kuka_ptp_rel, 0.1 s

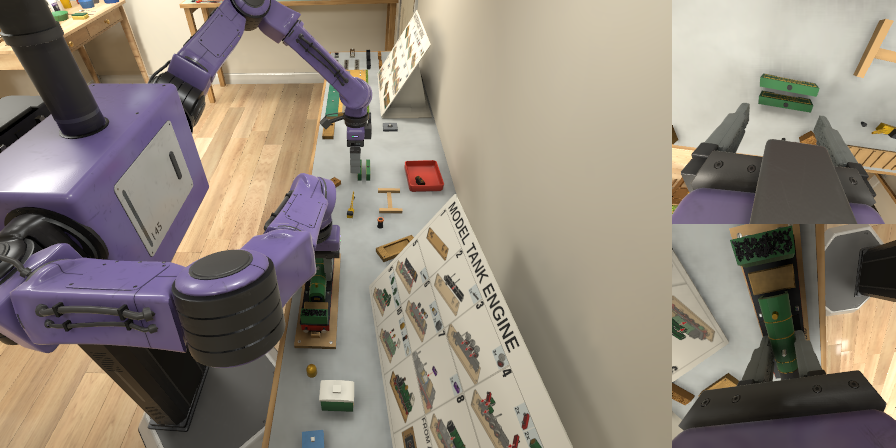R joints 102 13 67 107 -61 -80 21, 383 25 69, 0 0 -100, -100 -3 0, 32. L joints 146 52 -7 98 -39 -53 18, 445 488 51, 0 0 -100, 2 -100 0, 94. Torso joints 735. Base. Camera 479 -485 701, -8 72 -69, 100 7 -3

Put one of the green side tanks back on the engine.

R: PTP_REL {A1 -0.01, A2 0.02, A3 0.01, A4 -0.02, A5 0.09, A6 -0.02, A7 -0.06}
R: GRIP(71.6)
L: PTP_REL {A1 0.06, A2 -0.01, A3 -0.05, A4 0.06, A5 -0.03, A6 0.04, A7 0.01}
